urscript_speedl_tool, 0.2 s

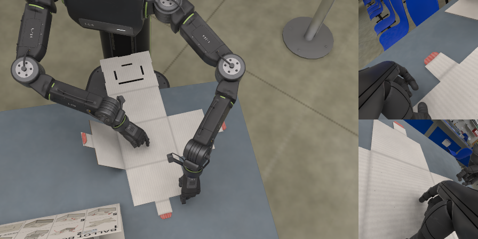R -67 1476 641, 1 100 0, 91 -1 -41, 53, tips 12 -6 104, 12 83 105, 5 36 62, -8 34 56, -17 33 50. L 93 1465 446, -21 97 14, -9 -16 98, 14, tips 14 -21 91, 14 -58 92, 5 -37 63, -8 -34 56, -18 -33 50. Base. Camera 1489, 5 90 44, 100 -6 0

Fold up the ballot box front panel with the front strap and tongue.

speedl(in_tool([0.000, 0.000, 0.000, 0.00, 0.00, 0.00]), a=5) # right
rq_move(99) # right
set_thumb([0.002, 0.005, 0.001]) # right
set_index([0.000, 0.000, 0.000]) # right
set_middle([0.000, 0.000, 0.000]) # right
set_ring([0.000, 0.000, 0.000]) # right
set_little([0.000, 0.000, 0.000]) # right
speedl(in_tool([0.000, 0.000, 0.000, 0.00, 0.00, 0.00]), a=5) # left
rq_move(211) # left
set_thumb([0.000, 0.000, 0.000]) # left
set_index([0.000, 0.000, 0.000]) # left
set_middle([0.000, 0.000, 0.000]) # left
set_ring([0.000, 0.000, 0.000]) # left
set_little([0.000, 0.000, 0.000]) # left
set_base([0.000, 0.000, 0.00])
